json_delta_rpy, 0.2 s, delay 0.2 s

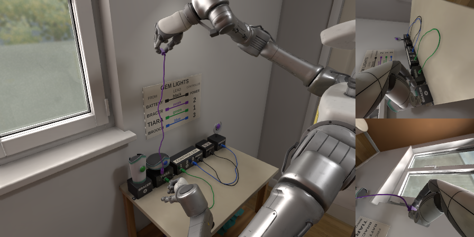R 630 143 669, 65 -31 -69, 42 91 -1, 1, tips 17 38 133, 18 61 134, 7 49 67, -11 47 60. L 547 234 121, 77 17 -61, -21 98 0, 16, tips 15 -28 134, 16 -74 135, 7 -47 80, -11 -43 71. Base. Camera 68 752 777, 58 -71 -41, -78 -63 -1

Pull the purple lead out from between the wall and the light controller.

{"right": {"position": {"x": 0.4, "y": 2.4, "z": -21.6}, "rotation": {"roll": 0.1, "pitch": 0.3, "yaw": -0.3}, "grip": 0.00}}
